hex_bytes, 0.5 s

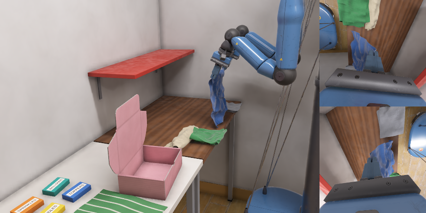R 373 348 1788, -37 91 17, 83 41 -38, 3. L 267 348 1557, -37 91 17, -83 -41 38, 3. Base. Camera 642, -1 31 95, 100 5 0

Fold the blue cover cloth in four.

7FF70694179F7FF800F727FA8F49408667FF801FA2800800800
